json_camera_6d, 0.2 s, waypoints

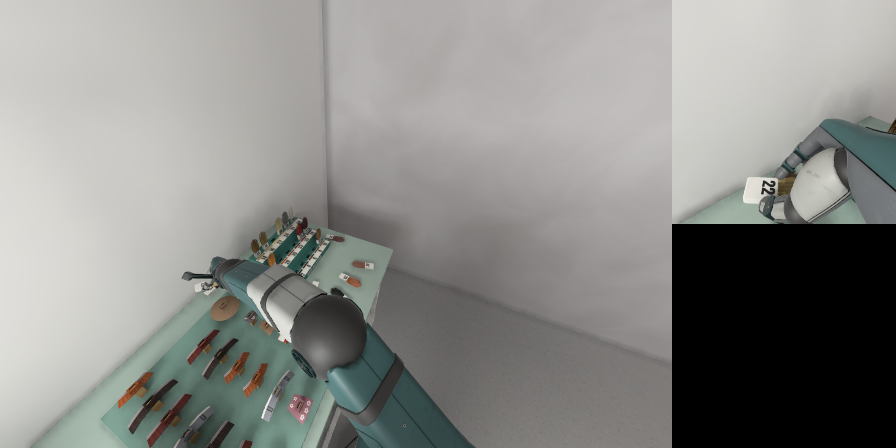R -411 185 715, -62 67 41, -16 -62 77, 14, tips 16 24 125, 15 62 126, 7 44 71. Base. Head 26 39. Camera 731, 0 -78 -63
{"arm": {"position": [-0.411, 0.185, 0.715], "rotation": [-0.771, -0.407, -0.491, -0.160, -0.621, 0.767], "gripper": 0.014, "thumb": [0.016, 0.024, 0.125], "index": [0.015, 0.062, 0.126], "middle": [0.007, 0.044, 0.071]}, "base": [0.000, 0.000, 0.000], "head": [0.448, 0.683]}

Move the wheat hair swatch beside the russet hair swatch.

{"arm": {"position": [-0.373, 0.151, 0.716], "rotation": [-0.776, -0.432, -0.459, -0.108, -0.626, 0.773], "gripper": 0.000, "thumb": [0.015, 0.027, 0.124], "index": [0.015, 0.059, 0.125], "middle": [0.007, 0.044, 0.071]}, "base": [0.000, 0.000, 0.000], "head": [0.448, 0.683]}
